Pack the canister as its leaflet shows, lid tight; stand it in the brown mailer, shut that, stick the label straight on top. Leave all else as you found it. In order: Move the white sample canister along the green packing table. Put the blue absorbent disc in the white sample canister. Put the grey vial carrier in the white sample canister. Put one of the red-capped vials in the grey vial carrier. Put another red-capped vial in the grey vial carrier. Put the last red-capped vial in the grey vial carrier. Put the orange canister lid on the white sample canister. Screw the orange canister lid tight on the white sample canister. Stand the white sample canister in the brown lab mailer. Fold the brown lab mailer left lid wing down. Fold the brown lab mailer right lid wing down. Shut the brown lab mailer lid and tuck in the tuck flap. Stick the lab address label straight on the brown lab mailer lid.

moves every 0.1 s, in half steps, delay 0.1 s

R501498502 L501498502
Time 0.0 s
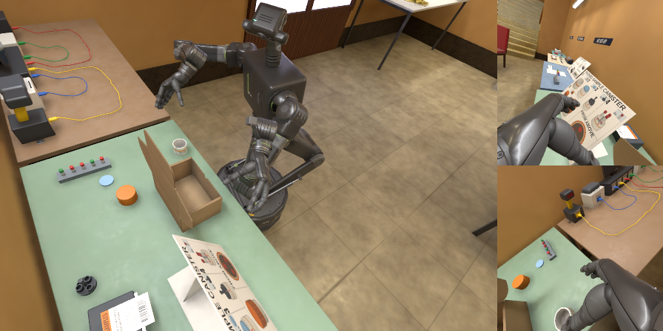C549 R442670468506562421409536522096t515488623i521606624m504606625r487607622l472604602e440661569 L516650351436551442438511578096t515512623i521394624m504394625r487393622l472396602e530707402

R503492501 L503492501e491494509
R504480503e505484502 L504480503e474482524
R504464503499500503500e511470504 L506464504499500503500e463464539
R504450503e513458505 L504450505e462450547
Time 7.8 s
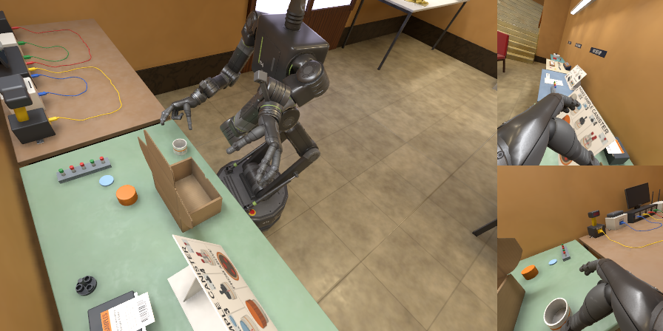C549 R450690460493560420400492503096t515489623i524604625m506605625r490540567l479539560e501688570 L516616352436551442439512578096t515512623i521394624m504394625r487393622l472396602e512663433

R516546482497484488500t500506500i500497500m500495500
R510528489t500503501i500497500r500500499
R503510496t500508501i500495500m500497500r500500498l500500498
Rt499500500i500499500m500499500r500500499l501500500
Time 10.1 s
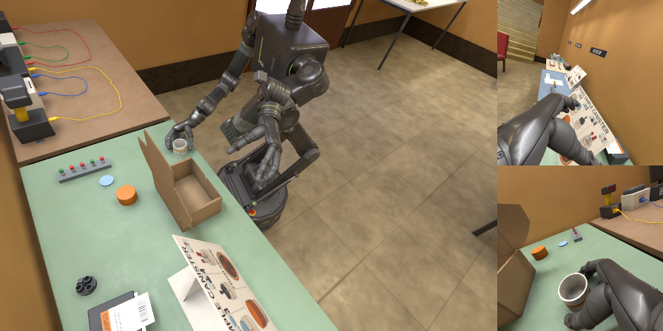C549 R455708445504559419400500494073t515503624i524592626m506591625r490540566l479539560e502690560 L516616351436551442439512578096t515512623i521394624m504394625r487393622l472396602e512663433

Rt500506500i500496500m500495500
Rt500505500i500496500m500495500
Rt500505500i500496500m500495500
Rt500505500i500496500m500495500
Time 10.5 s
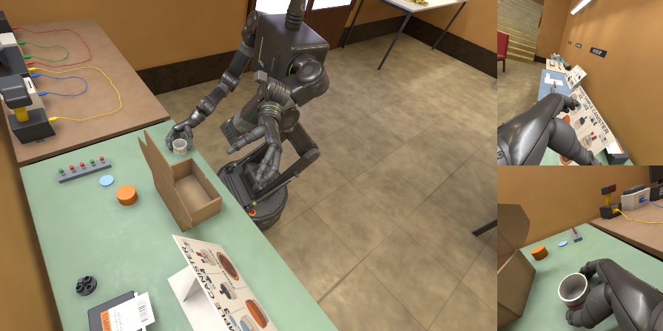C549 R455708445504559419400500494062t515509624i524587626m506586625r490540566l479539560e502690560 L516616351436551442439512578096t515512623i521394624m504394625r487393622l472396602e512663433

Rt500505500i500496500m500495500
Rt500504500i500495500m500495500
Rt500499500i500495500m501500500
Ri500495500
Rt500503500i500499500m500498500
Rt501513499i500497499m499494499r500500498l500500498
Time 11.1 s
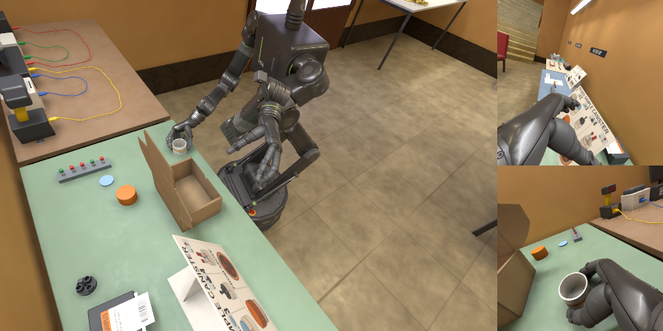C549 R455708445504559419400500494056t515511624i524580626m507582625r490540566l479539560e502690560 L516616351436551442439512578096t515512623i521394624m504394625r487393622l472396602e512663433

Rt501521498i499493499m499490498r500500497
Rt501522497i499491499m500490498l501500497
R498484501i499489499m500488498r500500497
R496460502r500500497l501501497
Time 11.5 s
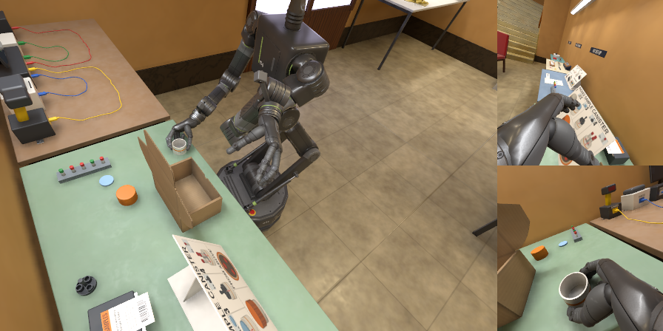C549 R455708445505559419400500494052t515514624i524580625m506581625r490540563l479539557e502690560 L516616351436551442439512578096t515512623i521394624m504394625r487393622l472396602e512663433

R474450506
R436464515r500500497l500500498
R404482521t501521496r500500497l500500498
R390492525500498500500
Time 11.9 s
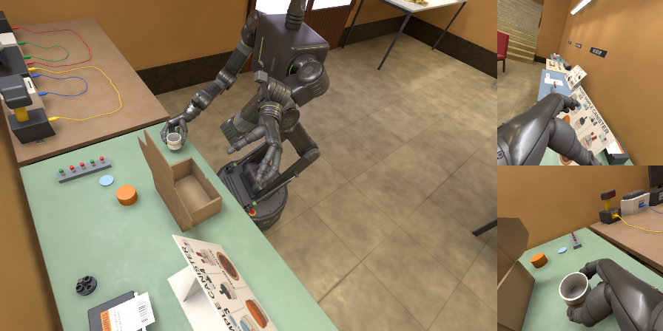C549 R447700447504559419400500494052t515514624i524580625m506581626r491540560l479540554e496688560 L516616351436551442439512578096t515512623i521394624m504394625r487393622l472396602e512663433

R390500525r499501498l500501498
R395504525e432458510
R410514520
R438526514r500501499l500501499
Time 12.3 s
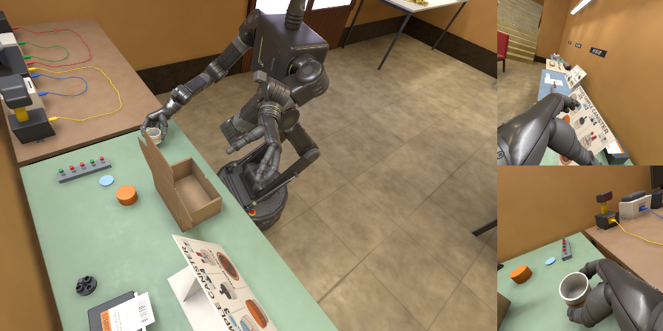C549 R425701451505559419400500493051t515514624i524580625m506581626r490541558l479541552e483680562 L516616351436551442439512578096t515512623i521394624m504394625r487393622l472396602e512663433

R468534508
R491530504
R500518500r500501499l500500499
R504508500
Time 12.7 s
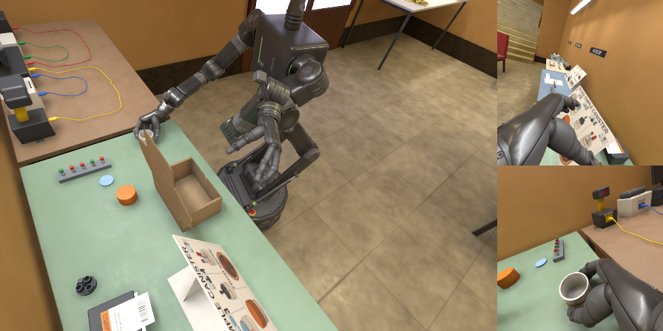C549 R419707452505559419400500493051t515514624i524580625m506581626r490541557l478542552e479677562 L516616351436551442439512578096t515512623i521394624m504394625r487393622l472396602e512663433

hold
R503500501
hold
Rt501516498i499492499m500491498r500501500
Rt500505500i500497500m500497500
Rt500499500i500501500m500501500r500499500
Rt500499500i500502500r500499500
Rt500499500i500502500m500502500
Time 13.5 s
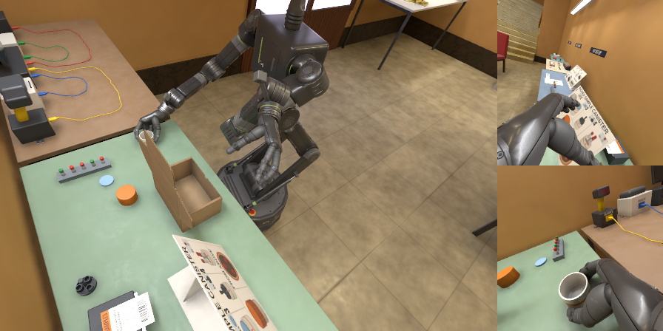C549 R419708452505559419400500493054t515512624i524581625m507582626r490542556l478542551e480678561 L516616352436551442439512578096t515512623i521394624m504394625r487393622l472396602e512663433

Rt500498500i500502500m500503500
Rt500494500i500505500m500506500r500500501l500499501
Rt500489500i500510500m499513500r500498503
Rt500489500i500511500m499516499r500499506l501498505
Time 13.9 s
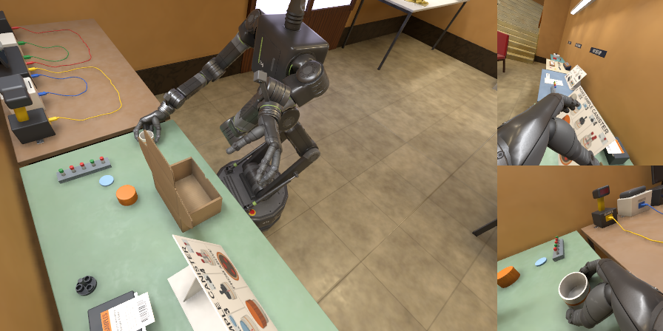C549 R419708452505559419400500493062t515508624i524585625m507585625r490542557l478541551e480678561 L516616351436551442439512578096t515512623i521394624m504394625r487393622l472396602e512663433

Rm498514499l501499504
Rt500497500m498509499r500500503l501498504
Rr500500502l500500504
R500496504m499502500r500500502l500500504
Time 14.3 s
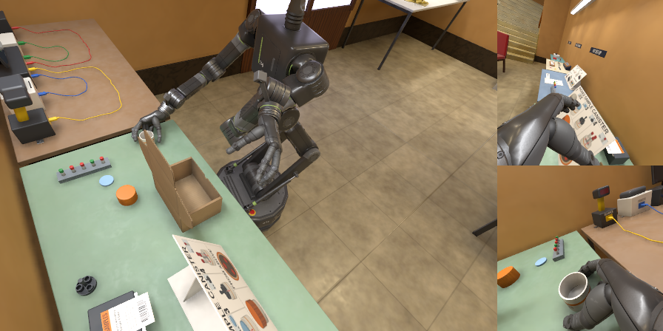C549 R419708452505559419400500493084t515499624i524594625m506600624r490540562l479539556e480678561 L516616351436551442439512578096t515512623i521394624m504394625r487393622l472396602e512663433

R499484521m499500500
R498470543m500498501r500500502l500500502
R498452567500498500500m501494501r500500502
R499444587502496499500m501494501
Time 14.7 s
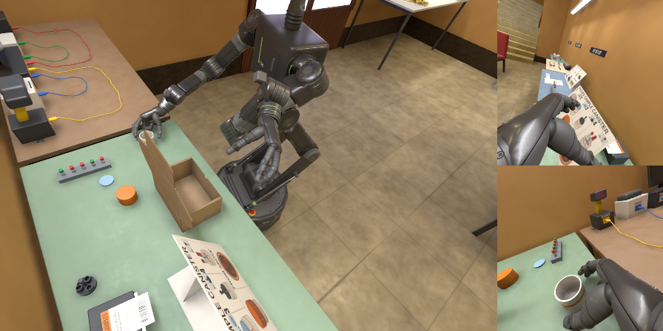C549 R418704458505559420400500493083t515499624i524594625m505600625r490540565l478539560e479677565 L515616351436551442439512578096t515512623i521394624m504394625r487393622l472396602e512663433

R499448600504490500500e476440609
R503460609507486501500e475422616
R505468613508482503500
R506474612508482503500
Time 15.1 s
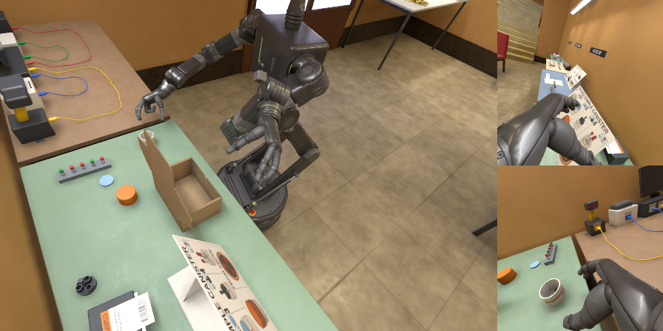C549 R418696478510562422401500487081t515499624i524594625m506595626r490540566l478539560e475667585 L516616352436551442439512578096t515512623i521394624m504394625r487393622l472396602e512663433

R506476612508480503500
R508480611509480505500
R507482605508482503500
R508486596508484503500
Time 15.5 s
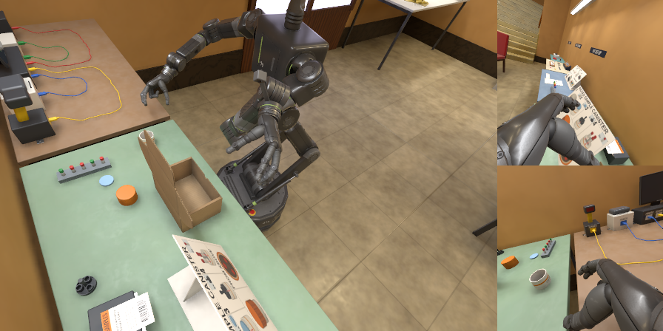C549 R420692500518567428403498474081t515499624i524594625m506595626r490540566l478539560e474647605 L516616352436551442439512578096t515512623i521394624m504394625r487393622l472396602e512663433

R506486592508486503500e525432552
R506488592508486503500e537462545
R509490593507484501500e545474543
R510488601508482503500
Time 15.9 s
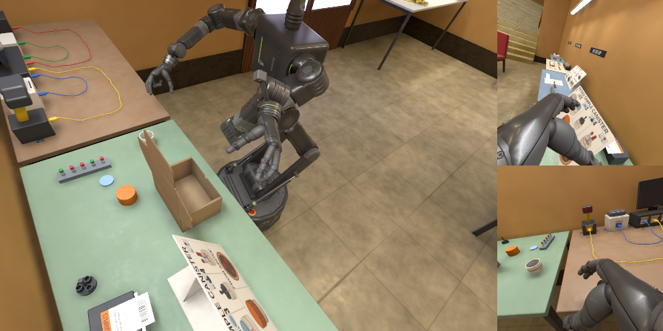C549 R421690520523571434406498465081t515499624i524594625m506595626r490540566l478539560e479633616 L516616352436551442439512578096t515512623i521394624m504394625r487393622l472396602e512663433

R511486608508480503500
R510486610509480505500
R509484608508480503500
R509484608508480503500
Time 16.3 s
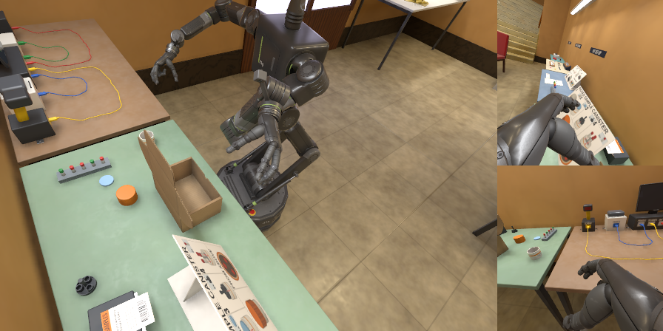C549 R423688542529576441411498454081t515499624i524594625m506595626r490540566l478539560e487625624 L516616352436551442439512578096t515512623i521394624m504394625r487393622l472396602e512663433

R507482609509480505500
R507482609509480505500
R508482607508482503500
R508484598508484503500
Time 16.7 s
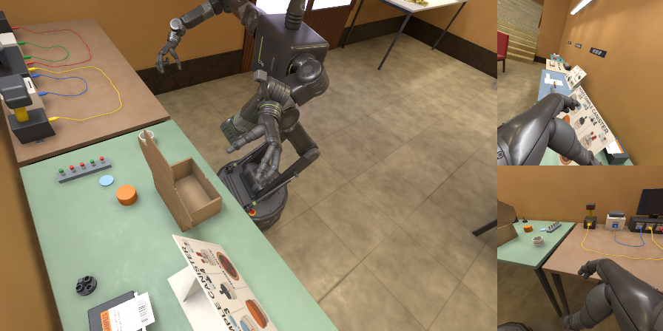C549 R424685564534580450418499442081t515499624i524594625m506595626r490540566l478539560e491615627 L516616352436551442439512578096t515512623i521394624m504394625r487393622l472396602e512663433

R507486576508486503500
R504490542
hold
hold
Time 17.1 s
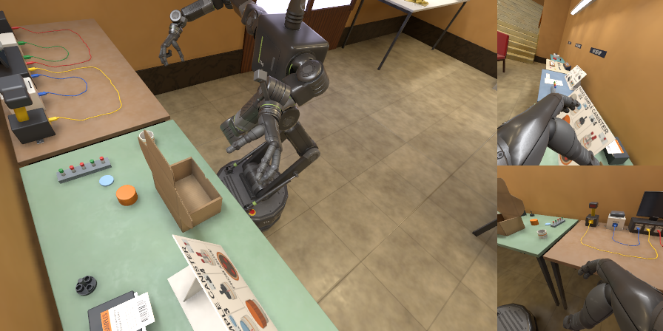C549 R425683578536582456423500436081t515499624i524594625m506595626r490540566l478539560e492610628 L516616352436551442439512578096t515512623i521394624m504394625r487393622l472396602e512663433

R501498497
hold
B500500501
B502500506
B507501515
B512502525
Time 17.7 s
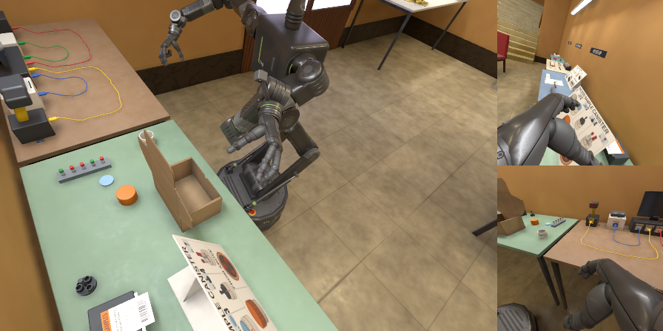C549 R425683577537582456423500436081t515499624i524594625m506595626r490540566l478539560e491610628 L517616352436551442438512578096t515512623i521394624m504394625r487393622l472396602e512663432

L495502494502500499500 B516503536
B519504545
B524505555
B527506562
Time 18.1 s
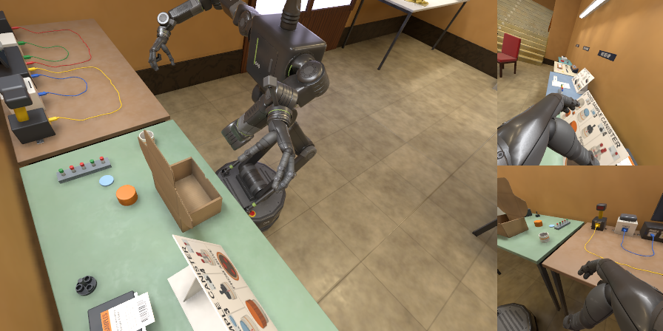C549 R413683561541582460430500429081t515499624i524594625m506595626r490540566l478539560e475610618 L526616345442551436431511572096t515512623i521394624m504394625r487393622l472396602e514663425

B530506569
B531507573
B534508578
B535508581
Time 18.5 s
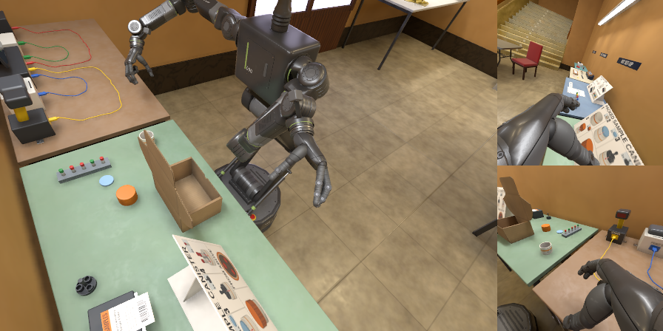C549 R395683525548582468445500416081t515499624i524594625m506595626r490540566l478539560e445610592 L548616335456551426418511557096t515512623i521394624m504394625r487393622l472396602e521663411

L503502496 B535508583
B536509585
B536509583
B535508581
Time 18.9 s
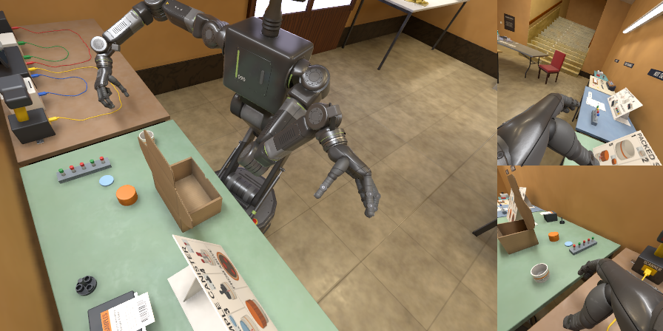C549 R383683477554582481467500406081t515499624i524594625m506595626r490540566l478539560e416610554 L577616329475551418407512536096t515512623i521394624m504394625r487393622l472396602e533663396

B534508579
B531507573
B528506566
B525505559
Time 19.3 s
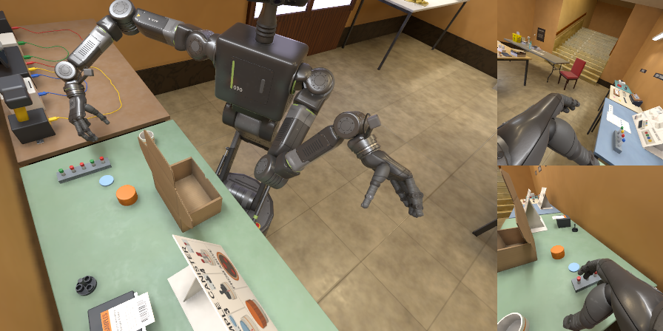C549 R383683429557582494489500401081t515499624i524594625m506595626r490540566l478539560e397610512 L605616329494551414402511514096t515512623i521394624m504394625r487393622l472396602e547663385

B522504550
B519504543
B514503533
B510502523
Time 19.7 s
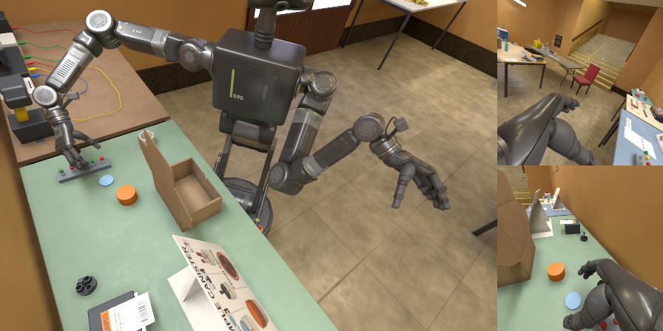C549 R389683398557582503504500400081t515499624i524594625m506595626r490540566l478539560e390610482 L624616333507551415401511499096t515512623i521394624m504394625r487393622l472396602e557663379

B505501512
hold
hold
hold
